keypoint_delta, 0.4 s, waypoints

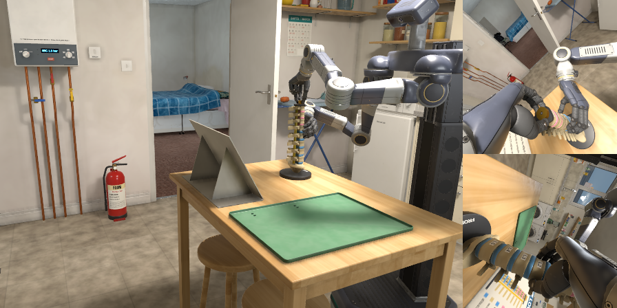R 323 340 1719, -70 37 -61, 66 0 -75, 41, tips 15 18 124, 21 73 125, 4 75 125, -12 73 121, -27 73 109. L 316 183 1713, 0 100 0, 30 0 -95, 18, tips 16 -31 124, 23 -65 125, 6 -63 125, -10 -40 59, -21 -39 54. Base. Camera 1275, 0 25 97, 100 -1 0

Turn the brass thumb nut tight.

R500500500509500489490500511t502528492i500485496m500492498r500497499l500498500 L501500499477500516521499485t501474490i498513496m500512495r499498497l500499499 B500500500
